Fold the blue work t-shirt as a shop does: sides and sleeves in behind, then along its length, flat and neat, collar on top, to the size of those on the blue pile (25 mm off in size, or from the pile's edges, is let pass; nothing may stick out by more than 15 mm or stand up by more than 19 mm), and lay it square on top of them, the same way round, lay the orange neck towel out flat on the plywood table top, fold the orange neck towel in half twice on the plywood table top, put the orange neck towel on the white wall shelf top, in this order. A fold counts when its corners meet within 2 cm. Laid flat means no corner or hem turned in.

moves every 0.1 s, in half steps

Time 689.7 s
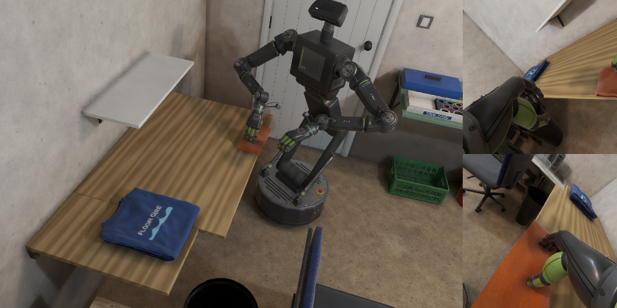C541 R558828666500600498472498404074t514504626i521593626m504594625r487593622l472594607e535774763 L586801612459590483582544536036t515479624i521428625m504428625r488427622l472425609e701755616

R529500495t501515500r500498500
R516502498500498500500t501505500i500496500r500497500l500498501
R508502501t501499499m500498500r500496500l501496501
Rt501496499i500499499m500498500r500495500l501495501
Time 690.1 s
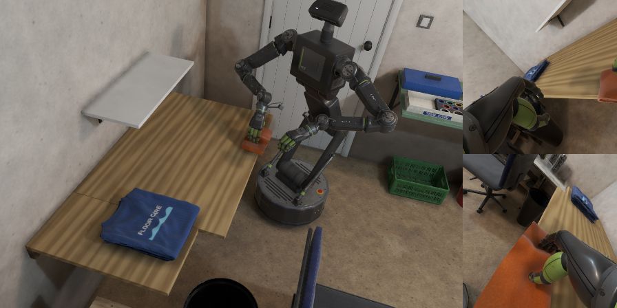C541 R561828665500600498472498404063t514512625i521589626m504590625r487589622l473590609e536775761 L586801612459590483582544536036t515479624i521428625m504428625r488427622l472425609e701755616

Rt501495499i500500499
Rt501497499i500499499m500497500r500495500l500496500
Ri500498500r500495500l500496500
Rm500497500
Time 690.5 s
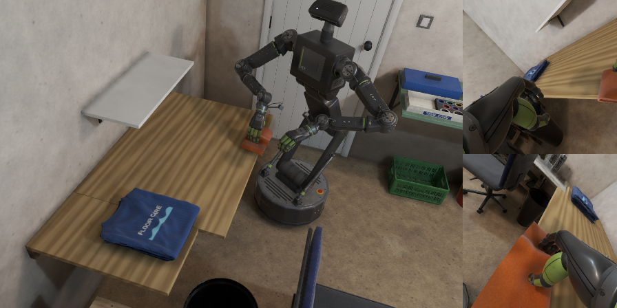C541 R561828665500600498473498404064t515509624i521588626m504588625r487584622l473585609e536775761 L586801612459590483582544536036t515479624i521428625m504428625r488427622l472425609e701755616

Ri500497500m500497500r500496500l500497500
Rm500497500
Rr500497500
Rm500498500l500499500
Rr500498500
Rt500499500i501500500m500500501r500501500l499501500
Rt500494501i500505501m500505501r500508501l500506500
Rt500489500i500510500m500510500r500515500l499514498
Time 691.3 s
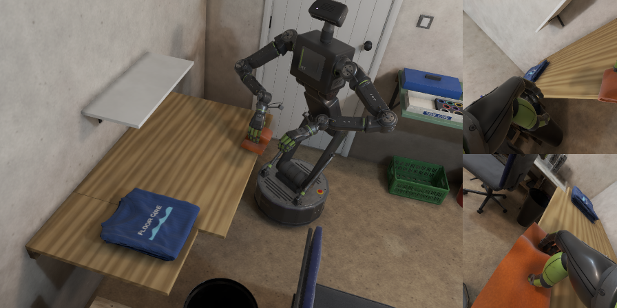C541 R561828665500600498473498404064t514508624i521587626m504586626r487583622l472584609e537775761 L586801612459590483582544536036t515479624i521428625m504428625r488427622l472425609e701755616

Rt501489500i500510500m500511500r500515500l500511498
Rt501490499i500508499m500510499
Rt501493499i500505499m500507499l500504498
Rt500495499i500504499
